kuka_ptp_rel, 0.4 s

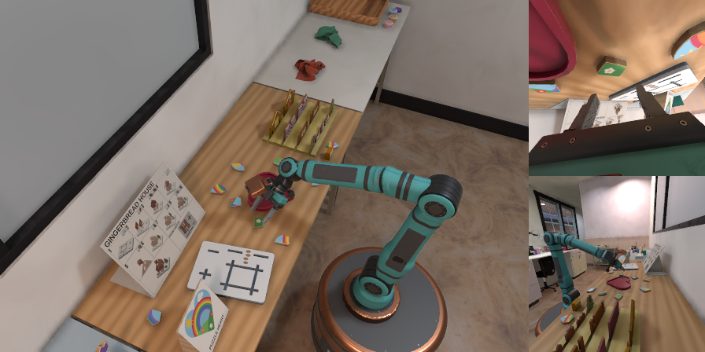R joints 22 -12 123 52 61 -93, 588 -49 63, 50 54 -68, -73 68 0, 66. Base. Camera 454 975 1453, 7 -66 -75, -99 -12 1

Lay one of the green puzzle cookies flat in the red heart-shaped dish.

PTP_REL {A1 -0.01, A2 -0.12, A3 0.02, A4 -0.04, A5 0.06, A6 0.09}
